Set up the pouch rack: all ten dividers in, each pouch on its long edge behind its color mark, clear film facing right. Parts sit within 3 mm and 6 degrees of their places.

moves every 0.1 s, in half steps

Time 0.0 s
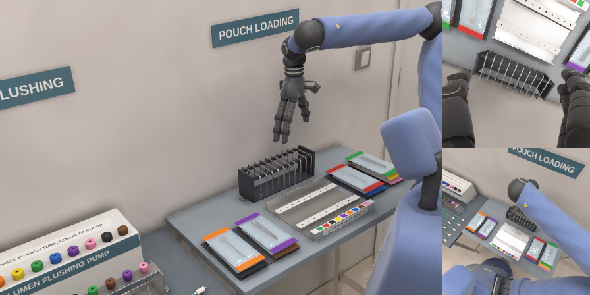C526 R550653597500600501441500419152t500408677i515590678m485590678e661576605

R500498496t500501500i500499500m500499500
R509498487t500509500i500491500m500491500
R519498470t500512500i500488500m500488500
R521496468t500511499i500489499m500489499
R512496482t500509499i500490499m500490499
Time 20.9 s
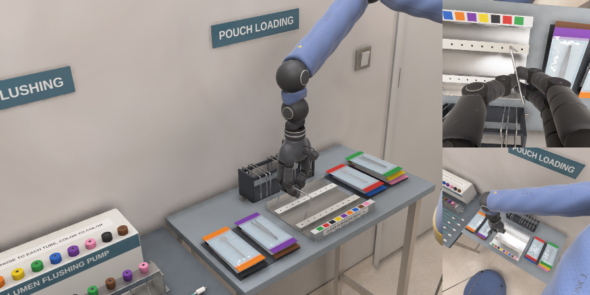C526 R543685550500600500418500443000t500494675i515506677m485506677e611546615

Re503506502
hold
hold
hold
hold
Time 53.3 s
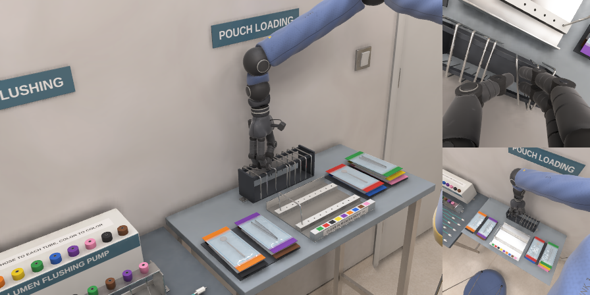C526 R525685599505600496440500420007t500485676i515513677m485515678e616548618

R504508505507538509500i500502501
R504504505508536507500
R507504504505532503500
R506502501502526501500
R504500500
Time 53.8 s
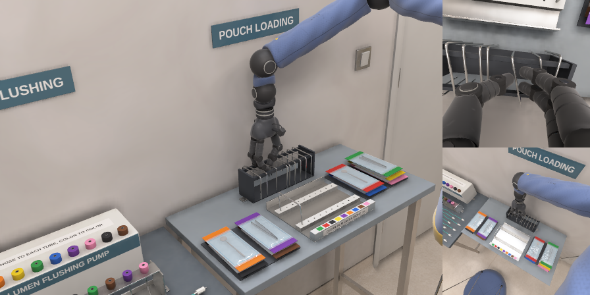C526 R526688601500600500419500442008t500485676i515515678m485515678e621552620

R503498499500504500500
R501496498
hold
hold
hold
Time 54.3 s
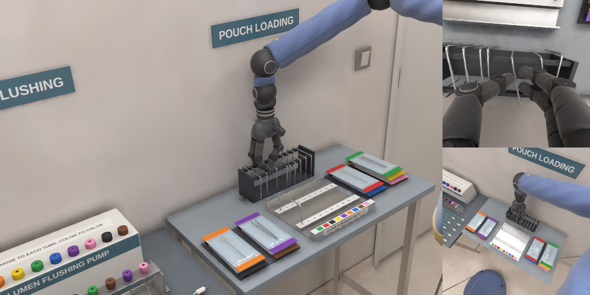C526 R527688601500600500418500443008t500485676i515515678m485515678e622552620

R497496501500488500500
R495496504500476500500e489494496
R493496503502472501500
R493496503502474501500
R497498501500482500500
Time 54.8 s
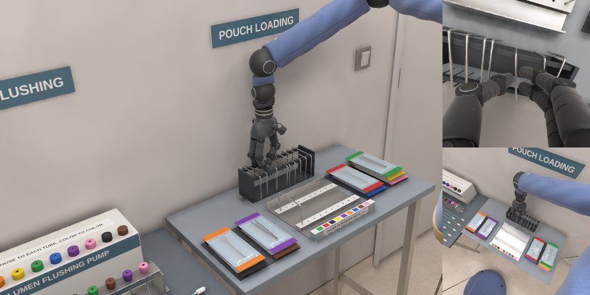C526 R525688602500600500429500429008t500485676i515515678m485515678e620550620

hold
hold
R500496496t500503501i500496500m500495500
Rt500504501i500495500m500494500
Ri500495500m500494500
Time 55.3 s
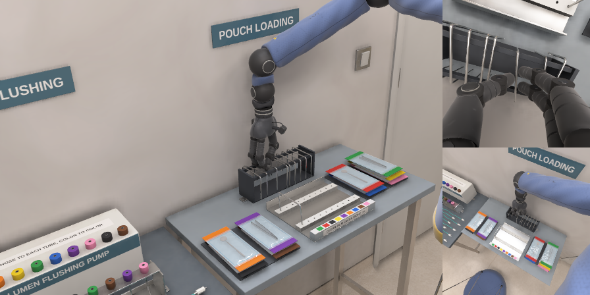C526 R525687602500600500432500427003t500487677i515512678m485512679e620550619

Rt500505500i500494500m500494500
Rt500503498i500498499m500497498
Rt500506497i500496498m500495497
R501496498t500508495i500495496m500494496
R501478498t500508496
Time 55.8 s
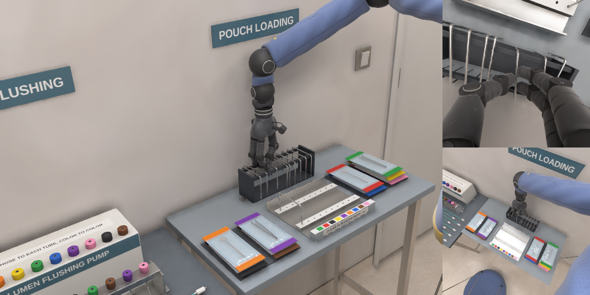C526 R525687602500600500432500427000t500488677i515511678m485511678e620550619

R499456497t500508497i500494498m500493498
R500428496t500506498i500495498m500495498e510460499
R500408496e511450497
R501396494t500507497i500494498m500494498e515448498
R502400485500502500500t500508497m500493498e514452496
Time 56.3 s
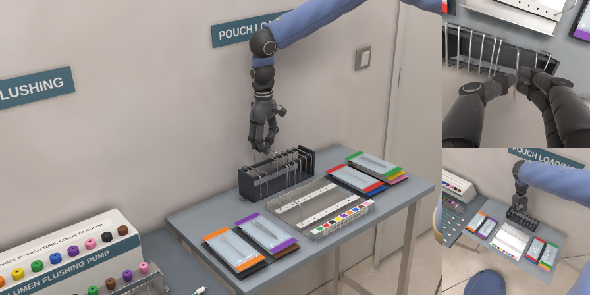C526 R525669602500600500432500427000t500488676i515511678m485511678e624539619

R506434450500512500500t500509496i500493497m500492497e505470496
R514474413499520497500e493492496
R519500393499522497500m500493497e481512496
R519508393500522500500e481516496
R528520398500518500500e483518497
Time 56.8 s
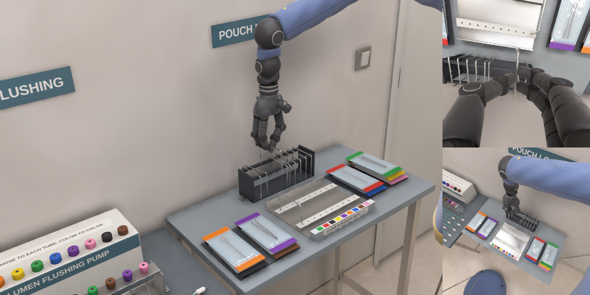C526 R528662582500600501421500439000t500489676i515510678m485510678e622536618

R537532403498512499500
R541540411498506499500
R545550417t500506498i500495499m500495498
R546554423
R542550429e483536497
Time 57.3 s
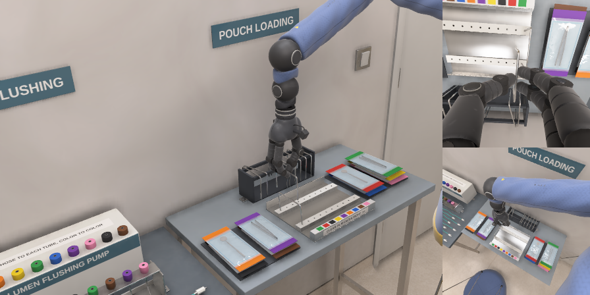C526 R539674559500600500418500443000t500488677i515511678m485510678e618544618

R531542444
R522534459
R512530477
R505526487
R501514494
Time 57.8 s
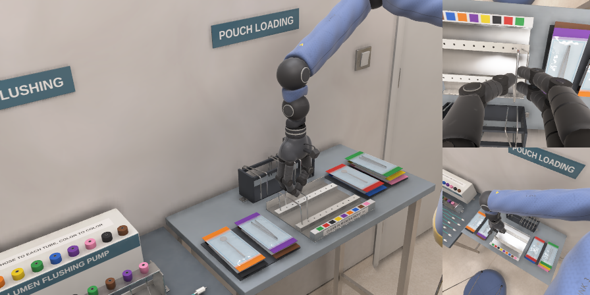C526 R544684550500600500418500443000t500488677i515511679m485510678e614551617

R500504496
hold
hold
hold
R502496501
R503498507499500502500
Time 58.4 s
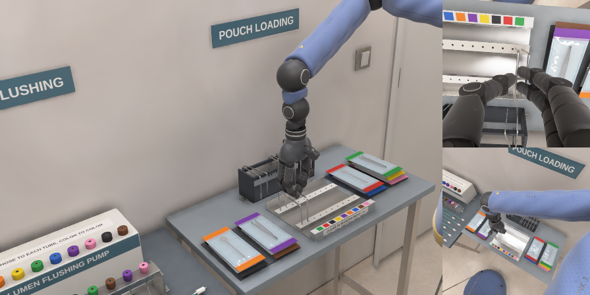C526 R544684551500600500418500443000t500488677i515511679m485510678e614552617

R505498508
R506500506499498502500
R503502502
R501506498
R499506497
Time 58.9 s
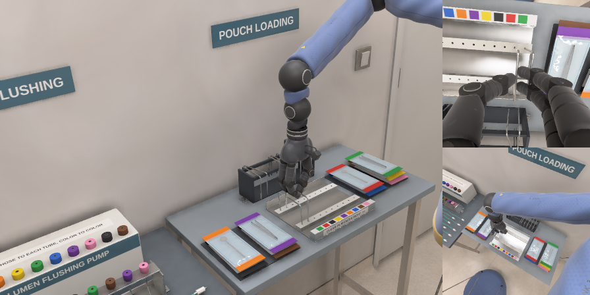C526 R544686552499600499418498443000t500488677i515511679m485510678e617553618

R499506497
R501502498
hold
hold
hold
R501502498
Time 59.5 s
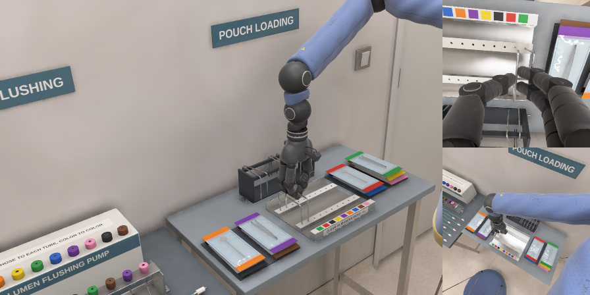C526 R545687552499600499418498443000t500488677i515511679m485510678e617553618

R501508498
R503510499
R503508499t500505498i500496498m500496499e502504501
Rt500502499i500499499m500499499
Rt500499500i500501500m500501500
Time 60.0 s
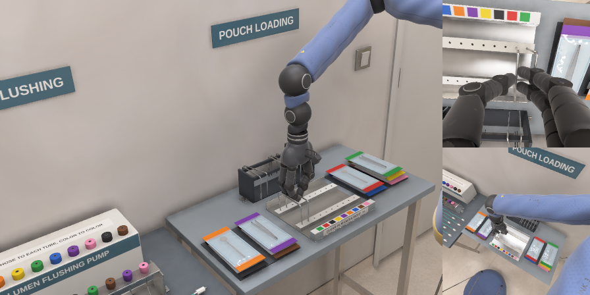C526 R545689553499600499418499443000t500488677i515511678m485511679e617554618

Rt500498500i500502500m500502500
Rt500497500i500503500m500503500
Rt500497500i500503500m500504500
Ri500503500
hold
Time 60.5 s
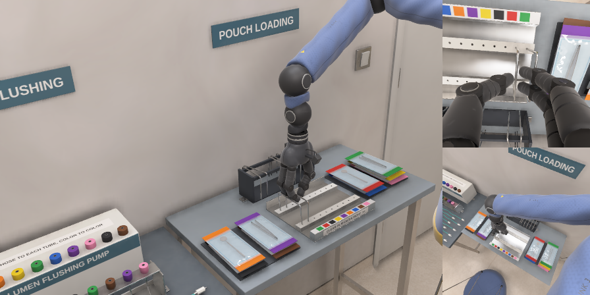C526 R545689553499600499418499443007t500484677i515514678m485514678e617554618

hold
R495492492m500502500
R492482490m500503500
R491468495i500502501
R489460507500498500500i500501500
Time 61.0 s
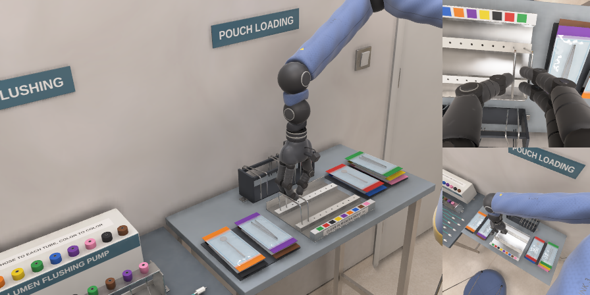C526 R544686552499600499418498443009t500484677i515515678m485516678e616553618

R472466539500494500500m500499500
R454482573501488498500i500499500e511482504
R443492592501486498500i500499500e503486499
R438494596503484499500m500499500e500490500
R437494595502484501500e495494497
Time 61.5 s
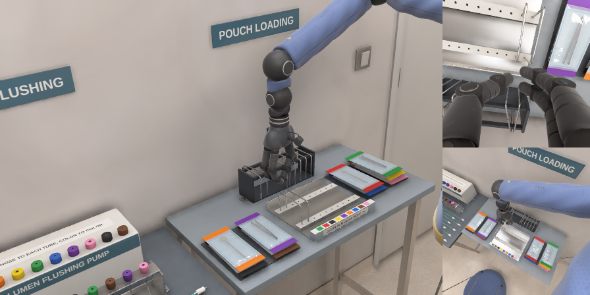C526 R532682571500600499424499435009t500484677i515515678m485515678e617548618

R438492593502484501500e488490493
R442496589502486501500e482498492
R448494581502486501500e480498490
R459492562502490501500e477502491
R475498539503494499500e487504495
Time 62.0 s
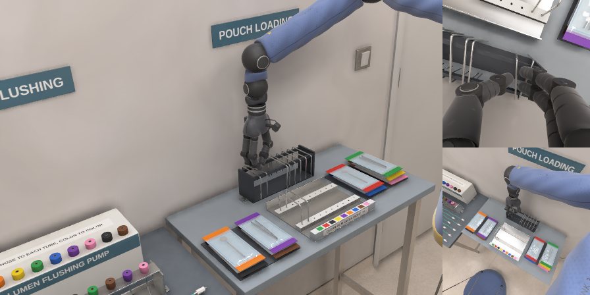C526 R518681593500600499433499426009t500484677i515515678m485515678e613546616

R487496518503496502500
R499500502502498501500
hold
hold
R500508496
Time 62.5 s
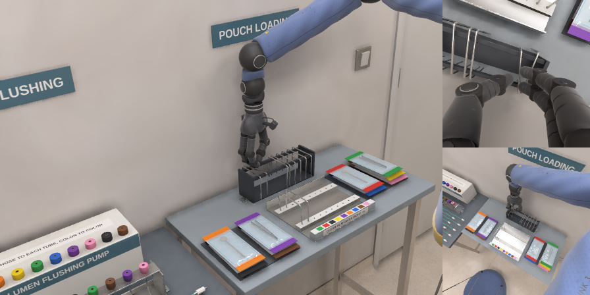C526 R517680596500600500434500424009t500484677i515515678m485515678e613546616

R500518496
R500522496
R501518498
R504510500
R507504504
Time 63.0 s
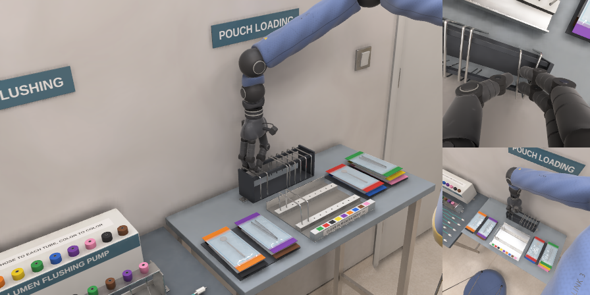C526 R517685596500600500434500425008t500484677i515515678m485514678e612549616

R509502505
R508504507
R506506506
R505504503
hold
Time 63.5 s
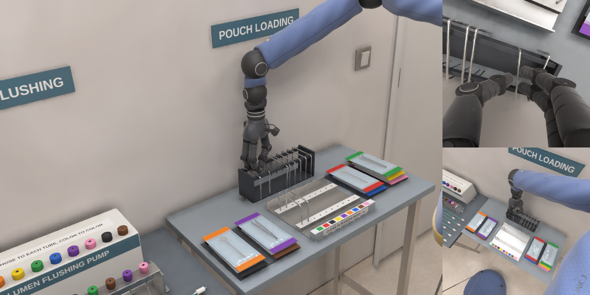C526 R519687598500600500434500425009t500484677i515515678m485515678e613550617

R501498498
R501498498t500505500i500495500m500496500
Rt500506500i500494500m500495500
Rt500506500i500494500m500495500
Rt500501499i500498499m500494499
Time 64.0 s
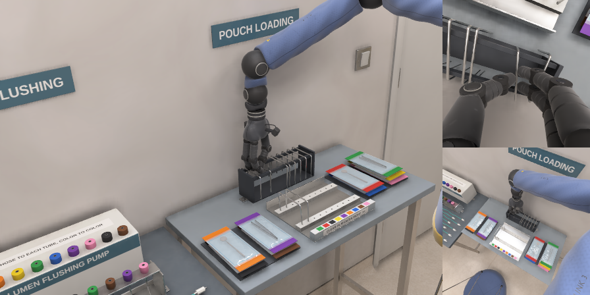C526 R519687598500600500434500424001t500488678i515511679m485512679e614550617

Rt500504498i500497498m500497498
Rt500507496i500494497m500495497
Rt500511496i500492497m500494497
Rt500510496m500493497
R499494497
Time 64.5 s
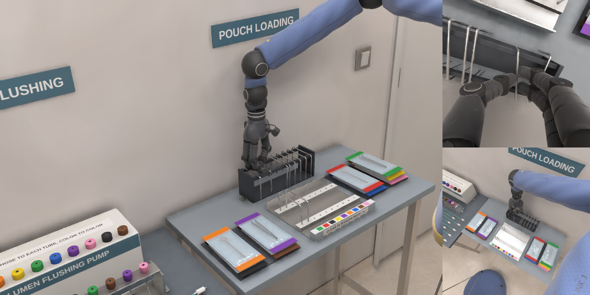C526 R519688598500600500434500424000t500489676i515511678m485512678e614550617

R499478497t500505498i500494498m500495498
R499458497
R499430497e505462499
R501410498t500507497i500493497m500494498e508450498
R501398494t500508497e517442499
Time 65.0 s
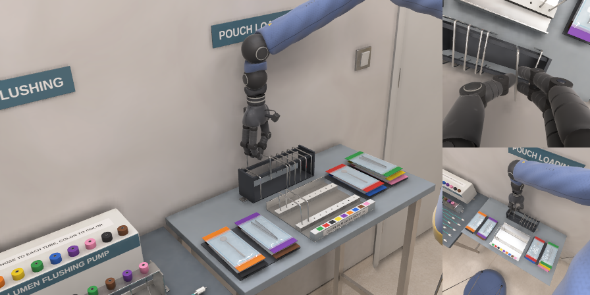C526 R519672599500600500434500425000t500489677i515511678m485512678e616542617

R507402488500502500500t500509496i500492497m500493497
R527432462501514498500
R550470435501524498500
R566500420501528498500e530508513
R566508416498526499500e523514512
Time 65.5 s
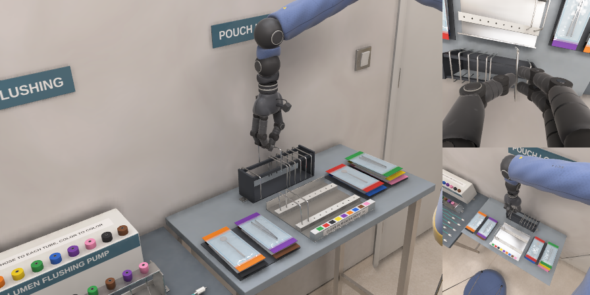C526 R529662585499600501423500436000t500489677i515511678m485511678e624535619

R564522415498522499500e517520510
R559534416498514499500e508528507
R553546418e498534503
R547548421498502499500
R545552424t500507497i500493497m500494498
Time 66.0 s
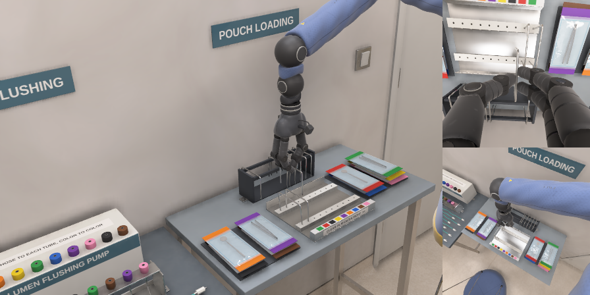C526 R543673564500600500417500444000t500489677i515511678m485511678e625542620

R541548431t500506498i500494498m500495499
R532540447
R521534461m500495498
R509530477e488520497
R503526488
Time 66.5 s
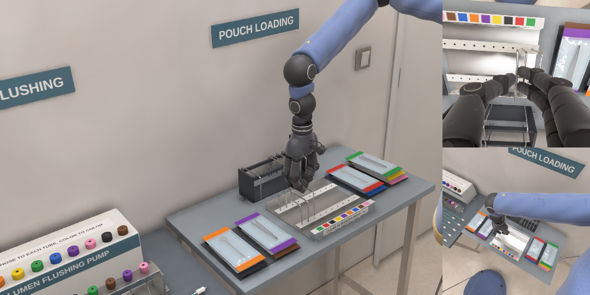C526 R549683554500600500417500444000t500489677i515511678m485511678e620550620

R500514493500500500500
hold
hold
hold
hold
R502496501
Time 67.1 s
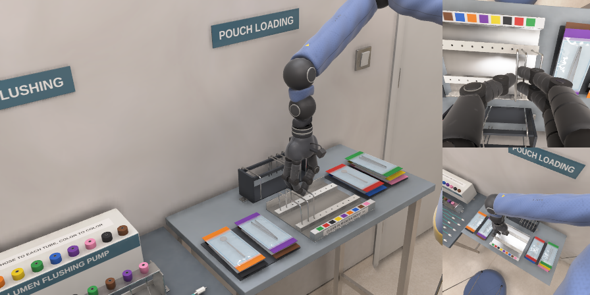C526 R549685554500600500417500444000t500489677i515511678m485511678e620551619

R502498504501502498500
R504498505
R502498504
R502498504503502499500
R502500504
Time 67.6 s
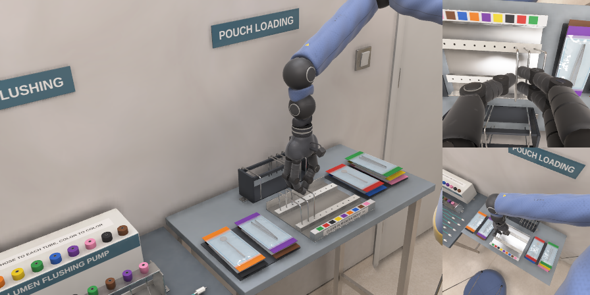C526 R550685556501600501417501445000t500489677i515511678m485511678e620551620

R502502501
R503504499
R501506498
R499506497
hold
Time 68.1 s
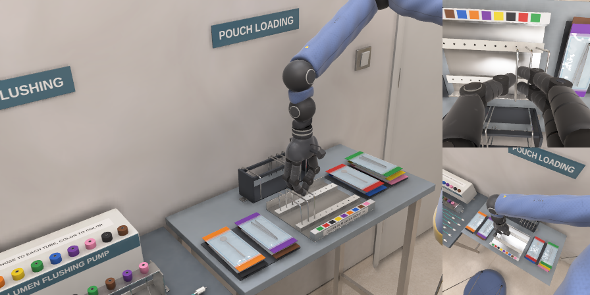C526 R550687556501600501416502445000t500489677i515511678m485511678e620552620

hold
hold
R502502497
R504508498
R504510500
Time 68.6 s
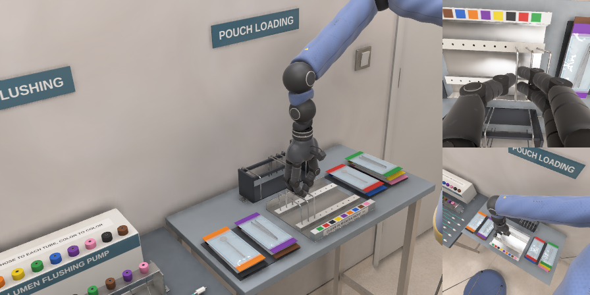C526 R550688556501600501417502445000t500489677i515511678m485511678e620553620

R503508499t500505498i500496499m500496499
Rt500502499i500499499m500499499
Rt500499500i500501500m500501500
Rt500498500i500502500m500502500
Rt500497500i500503500m500503500
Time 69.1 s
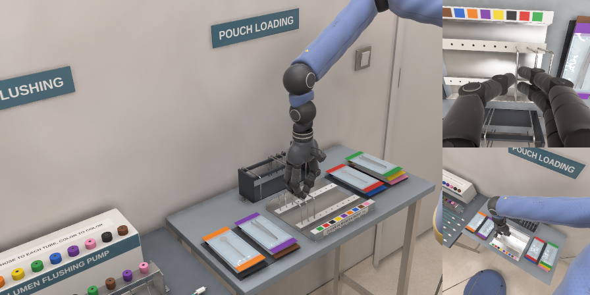C526 R550689557501600501416502445003t500487677i515512679m485513678e620554620

Rt500497500i500503500m500504500
Ri500503500
Ri500503500m500504500
Ri500503500
R495492492i500503501
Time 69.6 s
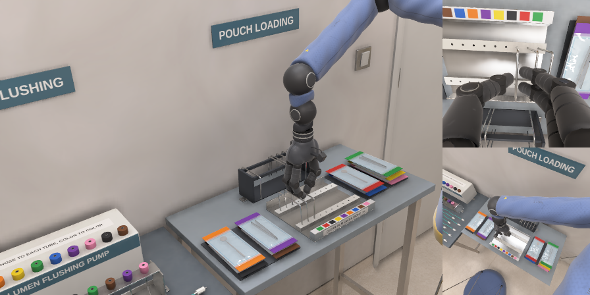C526 R550689557501600501416501445008t500484677i515514678m485515677e620554620

R491482492i500503501m500504501
R490468494i500503501
R486460504m500501501
R466466531i500499499m500497500e506476501
R440480558e500482500
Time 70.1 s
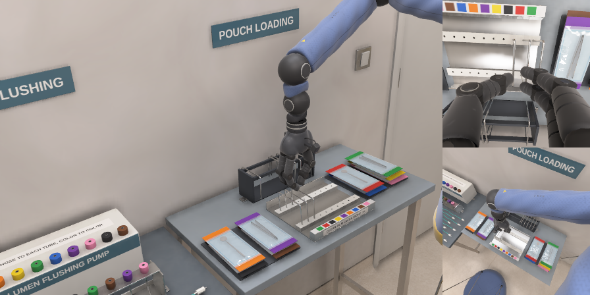C526 R544682561501600501417501445010t500484677i515516678m485517678e620549619

R424490573500498500500e492492498
R417492577499498502500t500500499i500499500e487498495
R417492577e480498490
R418494575e472502488
R422492572e469502486
